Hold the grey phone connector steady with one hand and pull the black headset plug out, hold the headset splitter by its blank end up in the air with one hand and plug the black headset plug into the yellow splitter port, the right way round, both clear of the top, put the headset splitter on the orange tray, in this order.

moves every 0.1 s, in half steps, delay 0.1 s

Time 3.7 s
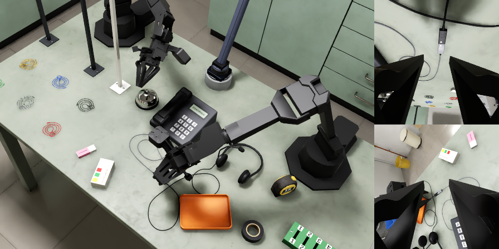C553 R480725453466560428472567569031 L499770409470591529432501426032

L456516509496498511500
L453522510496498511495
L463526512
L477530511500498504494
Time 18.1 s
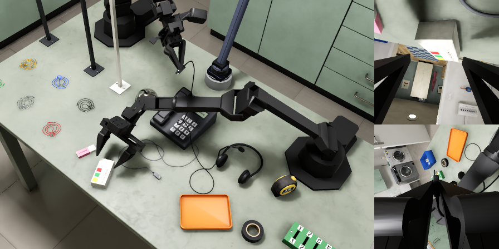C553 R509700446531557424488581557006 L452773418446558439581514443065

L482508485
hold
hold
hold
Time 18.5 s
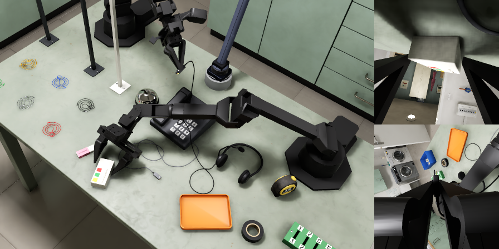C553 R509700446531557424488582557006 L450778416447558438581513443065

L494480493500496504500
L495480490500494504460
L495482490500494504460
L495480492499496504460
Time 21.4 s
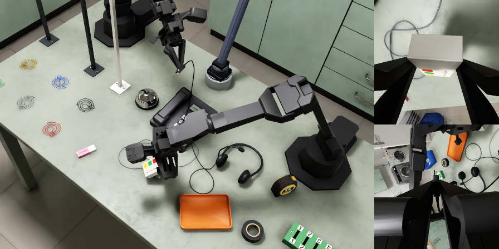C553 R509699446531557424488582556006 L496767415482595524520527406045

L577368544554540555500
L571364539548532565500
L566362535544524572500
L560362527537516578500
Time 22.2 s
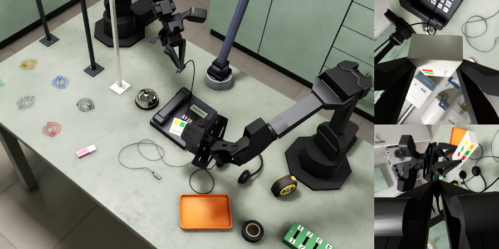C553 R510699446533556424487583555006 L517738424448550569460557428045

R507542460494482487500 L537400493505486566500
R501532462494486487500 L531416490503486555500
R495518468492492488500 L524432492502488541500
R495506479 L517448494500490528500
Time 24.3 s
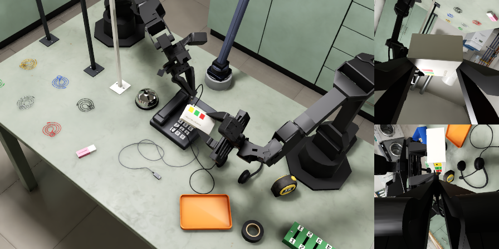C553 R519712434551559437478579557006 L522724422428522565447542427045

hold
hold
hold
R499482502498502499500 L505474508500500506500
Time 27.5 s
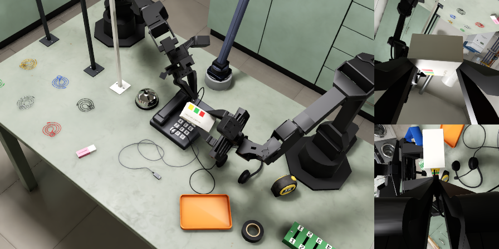C553 R520715434548564440476575561006 L522724424429522567447545428045

R441468480492512504500
hold
hold
hold
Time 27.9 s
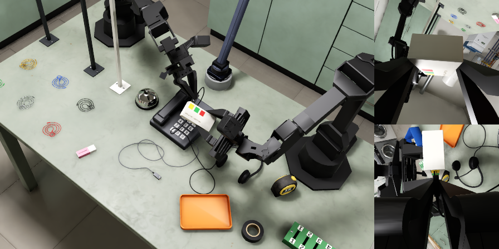C553 R520715434548564440477575562006 L523724425429521567446545429045

R431472478493514506500 L512478537498514510500
R424476476 L514476544498518510500
R418476474495516509500 L515476546
R413478470 L515476546498520512500
L515476546
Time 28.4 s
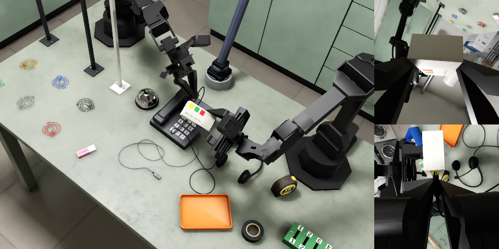C553 R520715434548564440477575562006 L523724425430521568445545429045

hold
hold
hold
R411478464493518508500 L514474544498518512500
R406476465491520507500 L517472547500518513500
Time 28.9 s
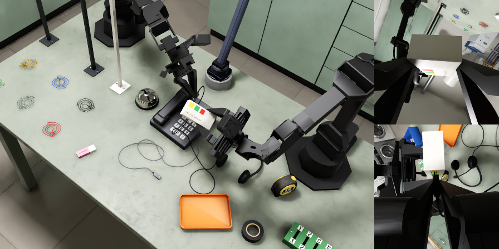C553 R520714434548565441477574563006 L523723426430521569445545430045

R401476463490520509500 L516472549500520513500
R398478459 L516472549
R398482459492520510500 L516476549
hold
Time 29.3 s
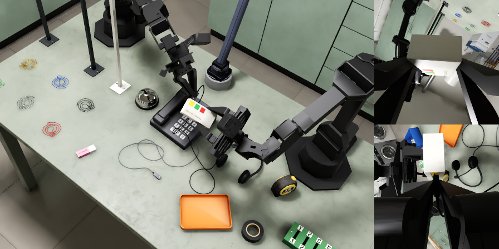C553 R520714434547565440477575562006 L523722427431519570443546431045

R400482460 L515478544
hold
R405480462492518510500 L514478542
R431472474491514507500 L508480529499510508500
R461464490490508503500 L503482514500502504500
R487458501493504497500 L500486500501498503500
R508454514494500493500 L499488491501494503500
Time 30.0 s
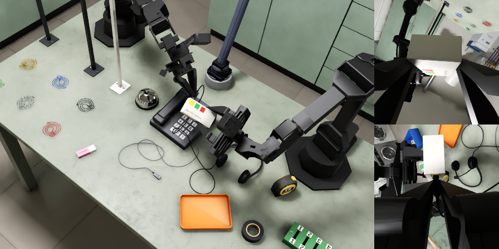C553 R519714435547565440477574563006 L523722427431519570443546432045

R513452516495498492500 L499488491
hold
R503456510493498495500 L500486496
R495458507493500497500 L501486498501498503500
R493458506 L500486500
R493458506
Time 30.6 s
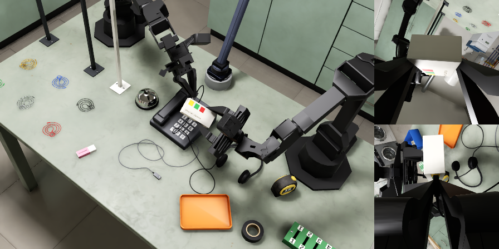C553 R519713434547565440478574563006 L523722427430519569444546431045

hold
hold
R493458506493500497517
hold
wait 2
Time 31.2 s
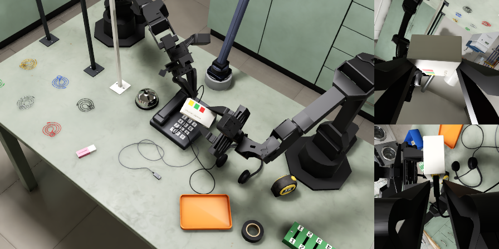C553 R519713434546565440478574563020 L523722427430519569444547431045

R488446515
R477424534491500495500
R466404551
R456384565
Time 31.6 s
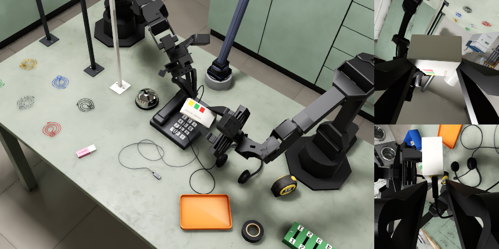C553 R518714435546566440477574564023 L523722427430519569444547431045

R456380565 L497490497493504506500
R461396558 L489500489486514508500
R470414546491500496500 L481512476474528514500
L472522460461540518500
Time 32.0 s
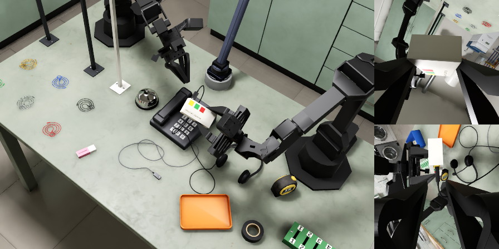C553 R513706442547565440478574563023 L523723427432520570442545432045

L472534443454550521500
R490444520 L475546431449556522500
L482560418448560519500
L489572404449564517500
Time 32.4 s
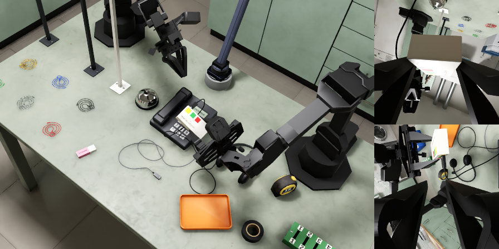C553 R512704444547565440478574563023 L519729420448531580423524441045

L498582390450566513500
L510590378453568510500
L519596370456566505500
L526596367461562500500
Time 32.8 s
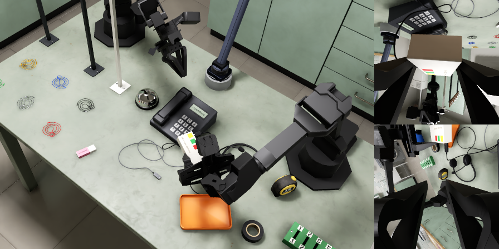C553 R512703444547565440478574563023 L518742405474550583405504468045

L531590373467556498500
L531578388474548496500
L527564412481536495500
L517554442487522495500
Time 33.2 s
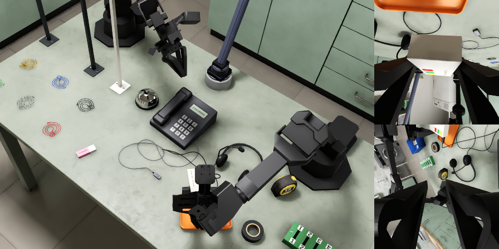C553 R512703444547565440478574563023 L523758386501565576400501500045

L508540467
hold
hold
hold
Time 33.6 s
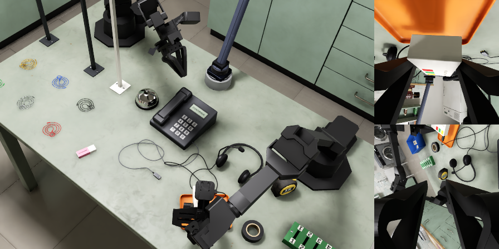C553 R511703444547565440478574563023 L526767380510568572401505509045

hold
L496508492496498505500
L498524489494498504500
L502538490493498502500
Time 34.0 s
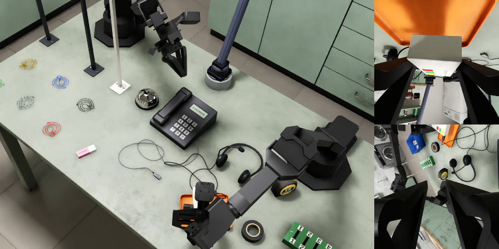C553 R511703444547565440478574563023 L525768379510569571401505509045

L503542493
L504538495496498500500
L501532496
L501526498
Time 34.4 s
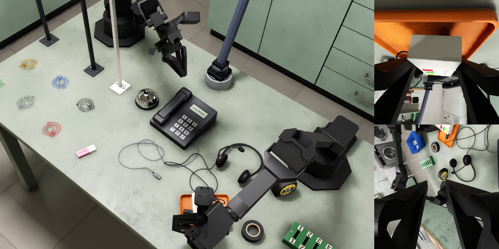C553 R511703444547565440478574563023 L526774378510571569400505508045

L501524498
hold
hold
L501500498
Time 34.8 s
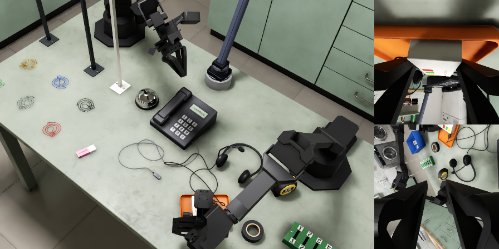C553 R511703444547565440478574563023 L526778378509572569400505508045

hold
L501496498500500500510
hold
hold
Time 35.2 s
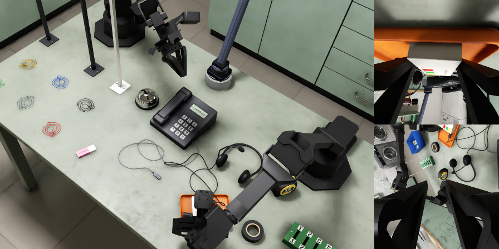C553 R511703444547565440478574563023 L526779378509572569400505508051

hold
L497486497499500502500
L492446486495500507500
L488406474494498511505
L487392465495498507500
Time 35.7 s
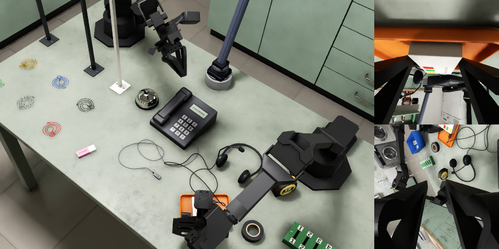C553 R511703444547565440478574563023 L526778378510571570401506509055

L491390460498498506509
L494390459499500504500
L495394462
L496410466
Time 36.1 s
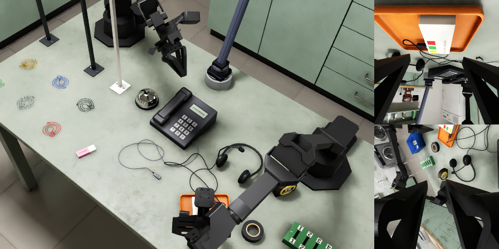C553 R511703444547565440478574563023 L525765373510571570400506508066

L497432473
L498454482
hold
hold
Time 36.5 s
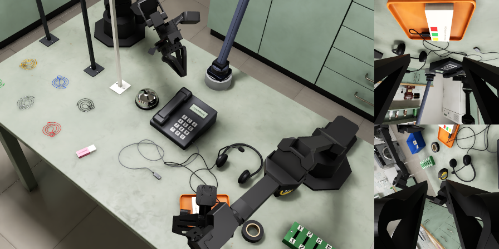C553 R511703444547565440478574563023 L525756369510571570401506508066

hold
hold
hold
hold
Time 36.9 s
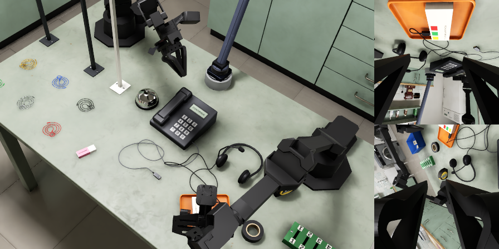C553 R511703444547565440478574563023 L525755369510571570401506508066

hold
hold
hold
hold
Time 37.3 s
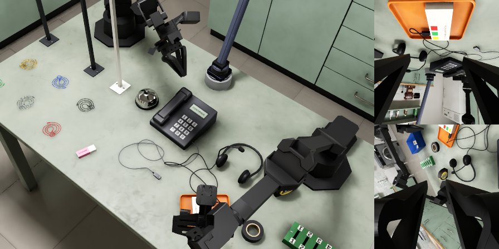C553 R511703444547565440478574563023 L525755369510571570401506508066

done
